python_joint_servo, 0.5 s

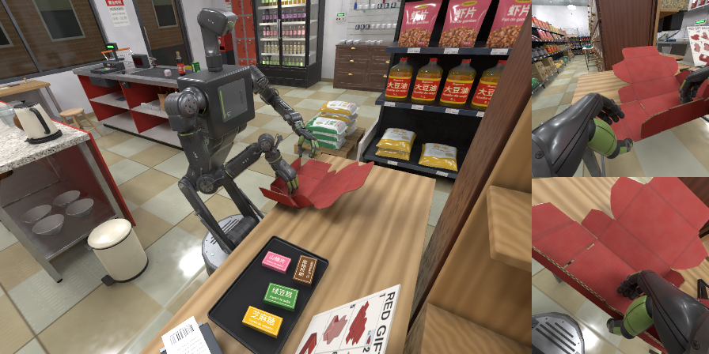R joints 9 4 -35 120 0 -101 30, 359 -25 824, -21 5 -98, 97 15 -20, 51, tips 15 14 124, 21 80 125, 4 80 125, -12 81 122, -28 83 109. L joints -37 54 1 130 42 -22 41, 334 214 853, 19 -59 -79, -98 -2 -22, 40, tips 15 -19 125, 21 -74 125, 4 -74 126, -12 -75 122, -28 -77 109. Torso joints 435. Base. Camera 834 -783 1477, -50 66 -56, 82 57 -7
right.servo_j([0.161, 0.062, -0.614, 2.093, 0.004, -1.759, 0.516])
right.gripper.move(0.051)
right.move_thumb(0.015, 0.014, 0.124)
right.move_index(0.021, 0.080, 0.125)
right.move_middle(0.004, 0.080, 0.125)
right.move_ring(-0.012, 0.081, 0.122)
right.move_little(-0.028, 0.083, 0.109)
left.servo_j([-0.637, 0.937, 0.013, 2.276, 0.728, -0.382, 0.720])
left.gripper.move(0.040)
left.move_thumb(0.015, -0.019, 0.125)
left.move_index(0.021, -0.074, 0.125)
left.move_middle(0.004, -0.074, 0.126)
left.move_ring(-0.012, -0.075, 0.122)
left.move_little(-0.028, -0.077, 0.109)
torso.move(0.435)
base.move(0.000, 0.000, 0.000)

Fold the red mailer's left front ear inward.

right.servo_j([0.153, 0.061, -0.608, 2.076, 0.021, -1.759, 0.514])
right.move_middle(0.004, 0.081, 0.127)
left.servo_j([-0.359, 0.775, -0.177, 2.245, 0.634, -0.576, 0.719])
left.move_index(0.021, -0.075, 0.126)
